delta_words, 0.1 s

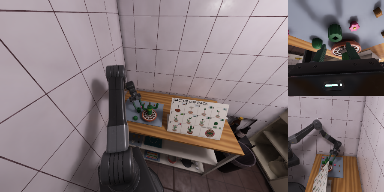R -54 700 664, 33 85 -42, 79 0 61, 57. Camera 1542, 0 65 76, 100 0 0

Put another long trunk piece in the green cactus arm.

R down 17 away 1 tipaway 0
